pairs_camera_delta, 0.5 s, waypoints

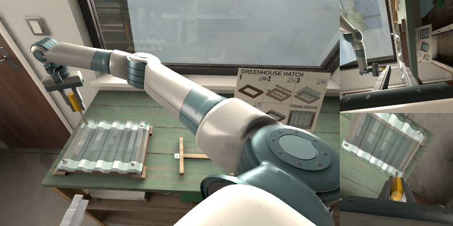R -414 -24 712, -1 72 70, -95 22 -23, 28. L -295 294 521, 4 -70 71, 0 71 70, 40. Base. Head -45 44. Camera 642, 0 -72 -70

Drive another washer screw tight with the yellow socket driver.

R: position x=+1 y=-6 z=-6 rotation rx=-0.2 ry=+19.8 rz=+19.1 grip=-28 | L: position x=+0 y=+0 z=+0 | base forward=+0 left=+0 turn_left=+0.0
